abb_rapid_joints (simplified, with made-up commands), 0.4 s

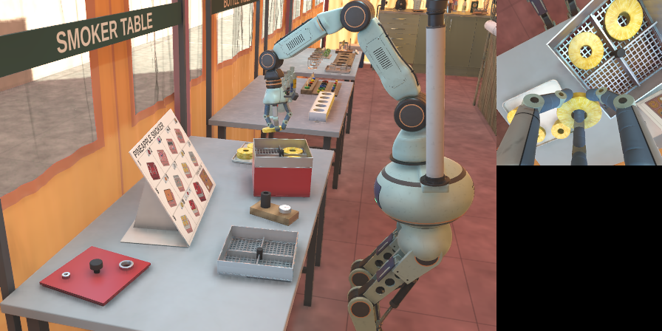R joints 9 22 97 6 64 -47, 447 -56 197, -16 10 -98, 82 57 -8, 25, tips 0 -20 146, 17 11 146, -19 11 147. Torso joints 270. Base. Camera 149 1821 785, 20 -91 -37, -97 -22 2
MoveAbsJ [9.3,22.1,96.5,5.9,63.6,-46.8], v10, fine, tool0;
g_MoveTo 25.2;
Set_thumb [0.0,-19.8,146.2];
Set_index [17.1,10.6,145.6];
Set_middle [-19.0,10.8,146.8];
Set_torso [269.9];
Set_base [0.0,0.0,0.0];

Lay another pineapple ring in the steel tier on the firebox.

MoveAbsJ [1.5,23.8,95.3,8.0,65.4,-35.5], v200, fine, tool0;
g_MoveTo 10.3;
Set_thumb [0.0,-14.4,144.2];
Set_index [10.0,8.1,142.8];
Set_middle [-9.7,4.9,142.7];
Set_base [0.1,-0.1,0.0];
